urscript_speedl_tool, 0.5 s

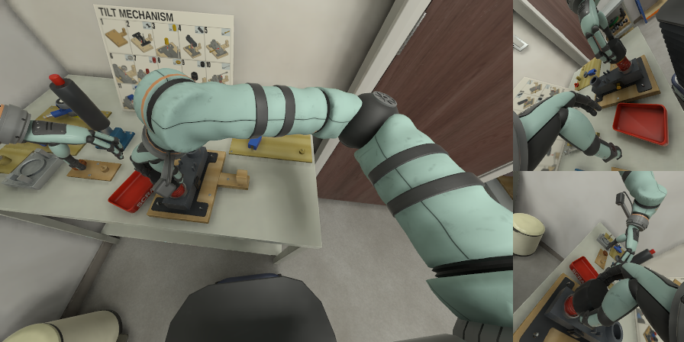R -180 312 179, 0 100 1, -96 0 28, 49, tips 12 8 105, 20 70 105, 5 69 105. L -350 330 230, 0 100 0, -88 0 -48, 65, tips 13 -1 105, 20 -78 106, 5 -78 105. Base. Head -6 42. Camera 440, 3 85 53, 100 -3 0

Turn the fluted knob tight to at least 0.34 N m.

speedl(in_tool([0.001, 0.000, 0.002, 0.00, 0.01, 2.08]), a=5) # right
rq_move(157) # right
set_thumb([0.003, 0.035, -0.007]) # right
set_index([-0.002, -0.021, -0.004]) # right
set_middle([0.001, -0.020, -0.005]) # right
speedl(in_tool([0.000, 0.000, 0.000, 0.00, 0.00, 0.00]), a=5) # left
rq_move(49) # left
set_thumb([0.000, 0.000, 0.000]) # left
set_index([0.000, 0.000, 0.000]) # left
set_middle([0.000, 0.000, 0.000]) # left
set_base([0.000, 0.000, 0.000])
set_head([0.00, 0.00])
